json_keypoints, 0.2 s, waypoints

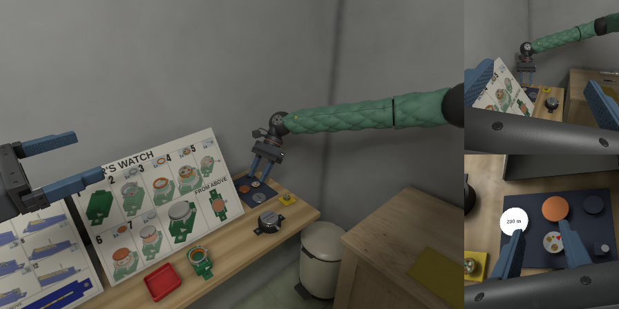R 818 -140 56, -22 64 -73, 95 32 0, 42. L 580 289 412, 33 -94 -7, -93 -31 -20, 110. Camera 162 190 588, 81 -30 -51, -41 -91 -11
{"right": {"points": [844.6, -217.6, 143.7, 789.3, -150.3, 55.6, 847.7, -130.5, 55.6]}, "left": {"points": [540.1, 401.9, 420.2, 519.1, 268.8, 398.4, 639.9, 309.0, 424.9]}}

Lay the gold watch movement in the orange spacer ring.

{"right": {"points": [858.0, -221.5, 140.6, 801.9, -155.9, 51.8, 859.8, -135.0, 52.0]}, "left": {"points": [539.3, 401.4, 420.7, 518.3, 268.4, 398.8, 639.1, 308.5, 425.4]}}
